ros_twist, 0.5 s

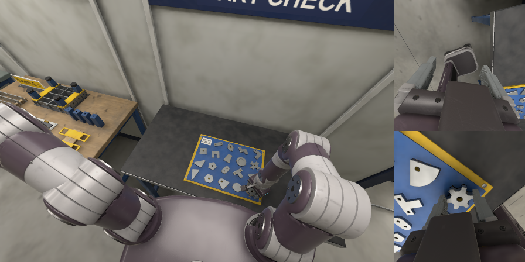R 289 -253 34, 0 0 -100, -82 -57 0, 55. L 168 461 195, 0 0 -100, 84 -54 0, 94. Base. Camera 15 10 885, 59 8 -80, 13 -99 0

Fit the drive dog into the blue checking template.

right_twist: {linear: {x: -0.001, y: 0.000, z: -0.014}, angular: {x: 0.00, y: 0.00, z: 0.00}}
right_gripper: {position: 0.045}
left_twist: {linear: {x: -0.001, y: 0.000, z: 0.000}, angular: {x: 0.00, y: 0.00, z: 0.00}}
left_gripper: {position: 0.094}
cmd_vel: {linear: {x: 0.000, y: 0.000}, angular: {z: 0.000}}
